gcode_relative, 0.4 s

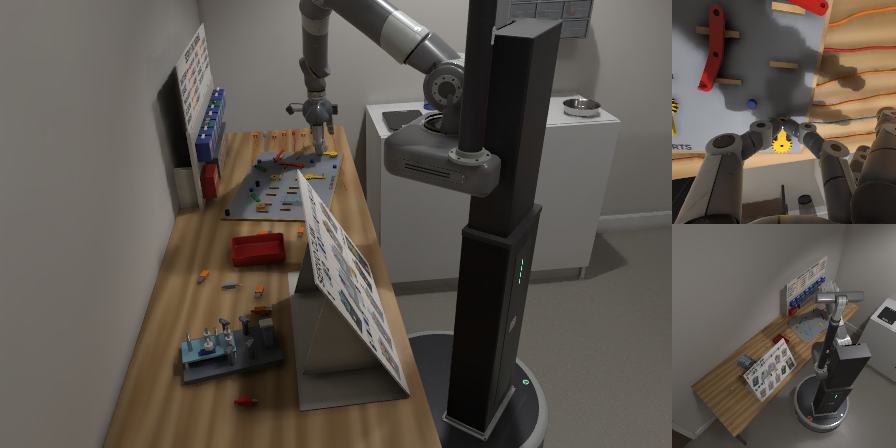R 601 -168 904, 5 -7 -100, 52 -85 8, 0, tips 0 -15 175, 30 120 161, 0 8 177, -30 116 165. Base. Camera -486 1220 1611, 52 -70 -50, -81 -58 -4

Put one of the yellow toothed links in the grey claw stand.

G91 G1 X-0.1 Y-0.1 Z18.5
M100 (thumb) 0.0 1.1 0.5
M100 (index) 0.0 -9.5 6.2
M100 (ring) 0.0 -6.3 4.0
